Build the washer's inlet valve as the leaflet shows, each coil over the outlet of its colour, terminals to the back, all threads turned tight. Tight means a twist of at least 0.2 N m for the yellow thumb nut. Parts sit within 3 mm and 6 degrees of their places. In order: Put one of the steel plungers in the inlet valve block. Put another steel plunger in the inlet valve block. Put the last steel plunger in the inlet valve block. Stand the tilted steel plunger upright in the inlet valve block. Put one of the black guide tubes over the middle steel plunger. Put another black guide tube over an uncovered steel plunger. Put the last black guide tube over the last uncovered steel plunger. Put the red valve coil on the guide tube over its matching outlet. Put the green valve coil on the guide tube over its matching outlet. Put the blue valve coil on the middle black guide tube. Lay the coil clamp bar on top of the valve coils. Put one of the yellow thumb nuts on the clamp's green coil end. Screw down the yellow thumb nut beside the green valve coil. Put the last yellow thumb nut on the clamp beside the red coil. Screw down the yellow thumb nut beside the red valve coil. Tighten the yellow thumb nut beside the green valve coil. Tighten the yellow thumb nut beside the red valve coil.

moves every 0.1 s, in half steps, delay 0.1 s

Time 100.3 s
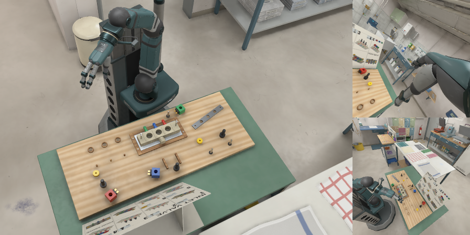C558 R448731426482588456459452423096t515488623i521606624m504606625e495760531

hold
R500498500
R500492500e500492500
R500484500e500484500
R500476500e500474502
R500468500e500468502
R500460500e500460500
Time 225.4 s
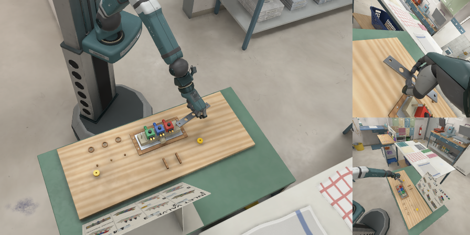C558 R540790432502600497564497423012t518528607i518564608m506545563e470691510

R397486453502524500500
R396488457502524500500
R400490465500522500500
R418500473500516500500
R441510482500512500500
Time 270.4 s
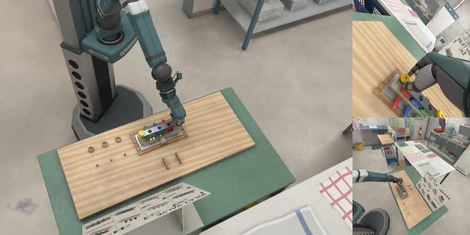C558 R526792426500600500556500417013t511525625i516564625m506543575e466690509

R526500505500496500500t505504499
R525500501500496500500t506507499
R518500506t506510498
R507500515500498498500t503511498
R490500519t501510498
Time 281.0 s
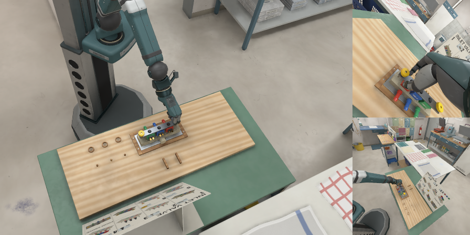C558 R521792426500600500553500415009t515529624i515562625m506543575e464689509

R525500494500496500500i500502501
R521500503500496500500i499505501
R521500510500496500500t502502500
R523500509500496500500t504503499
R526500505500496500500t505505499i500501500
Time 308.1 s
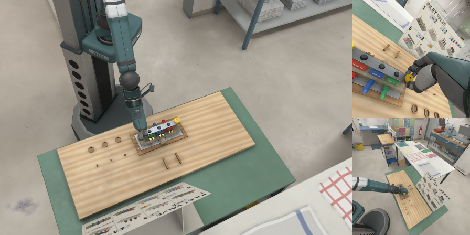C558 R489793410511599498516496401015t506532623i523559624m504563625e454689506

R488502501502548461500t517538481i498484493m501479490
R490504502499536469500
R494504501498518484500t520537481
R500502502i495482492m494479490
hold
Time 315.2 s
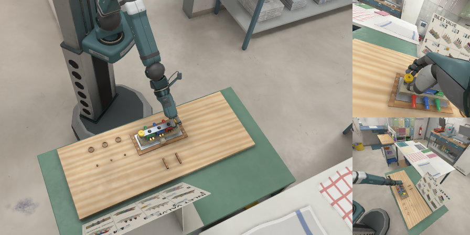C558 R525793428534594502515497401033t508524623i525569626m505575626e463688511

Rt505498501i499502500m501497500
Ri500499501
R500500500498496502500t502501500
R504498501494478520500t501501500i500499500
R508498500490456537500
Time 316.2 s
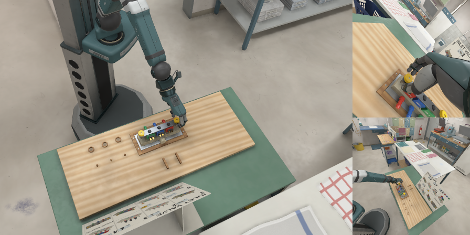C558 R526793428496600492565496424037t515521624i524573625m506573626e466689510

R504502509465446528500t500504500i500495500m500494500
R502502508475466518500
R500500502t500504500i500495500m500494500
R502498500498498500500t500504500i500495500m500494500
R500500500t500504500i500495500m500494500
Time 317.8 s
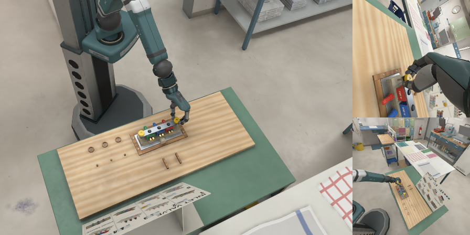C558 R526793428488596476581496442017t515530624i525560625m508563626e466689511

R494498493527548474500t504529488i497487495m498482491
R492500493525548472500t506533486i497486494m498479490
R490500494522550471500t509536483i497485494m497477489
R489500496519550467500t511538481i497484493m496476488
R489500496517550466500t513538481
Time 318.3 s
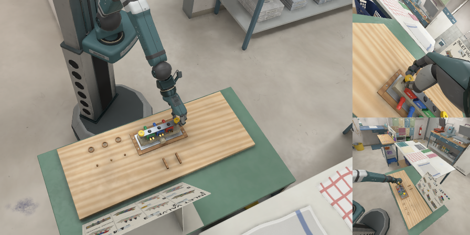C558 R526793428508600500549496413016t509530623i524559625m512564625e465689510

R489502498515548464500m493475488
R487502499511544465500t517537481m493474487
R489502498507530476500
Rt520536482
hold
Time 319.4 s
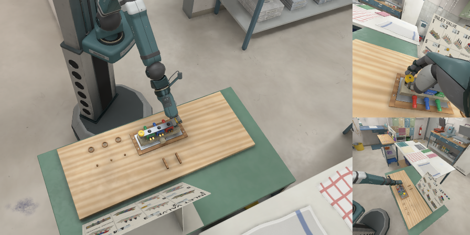C558 R526793428535594502516496401018t504531622i525561625m507567626e463688511

Rt508487502i501515500m500509499
R498500500t508491502i498512500m500505499
Rt506496501i498505500
Ri498500500m500499500
Rt502501500
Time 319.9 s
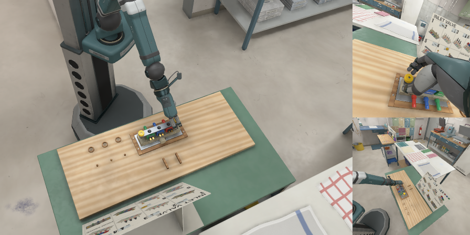C558 R525793428535594502515496401042t513519624i524576625m507575625e463688511

R500486500500498502500
R500462500498496502500
R500446502492488508500t501488500i500512500m500512500
R501444506485474518500t500485500i500515500m500515500
R504452507481466525500t500487500i500512500
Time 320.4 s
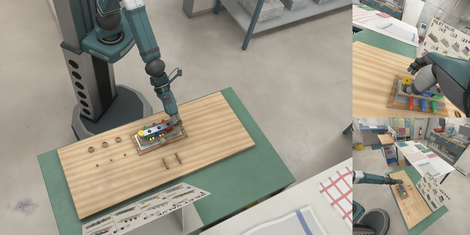C558 R525785428530595500522494403052t515514624i524581626m507581626e461686516

R504458507479462527500
R504462507477462528500
R504464507477462528500
R504466507477462528500
R502468510477462528500
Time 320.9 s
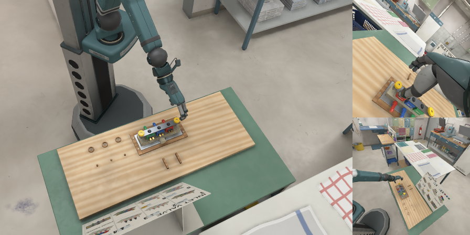C558 R525775429508599488556485418070t515504624i524589625m507589625e458683521

R502466510477464526500
R502466510477464526500
R502468510477464528500
R500468510477464528500
R500470510477464526500
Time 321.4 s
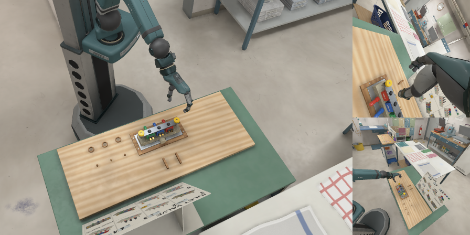C558 R524766431492594467582488445070t515504624i524589625m507589625e455681526

R500472508479468523500
R499480506483476518500
hold
hold
hold
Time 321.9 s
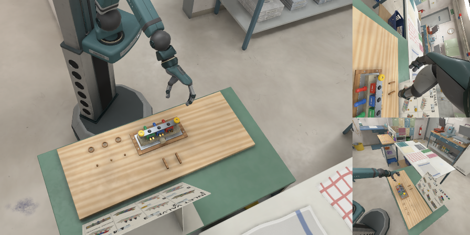C558 R524761432487587452593494464070t515504624i524589625m507589625e454681529

hold
hold
hold
hold
hold
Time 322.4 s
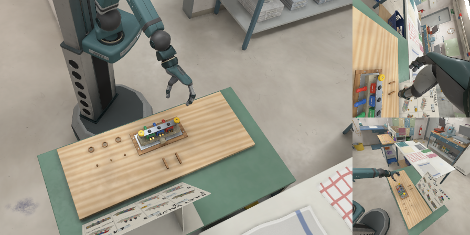C558 R524761432487587452593494464070t515504624i524589625m507589625e454681529

hold
hold
hold
hold
hold
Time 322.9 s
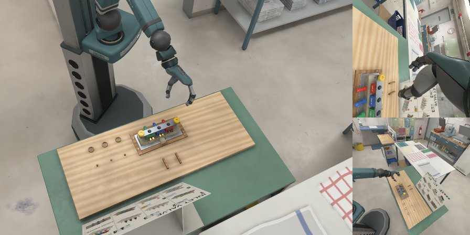C558 R524761432487587453593494464070t515504624i524589625m507589625e454681529

done
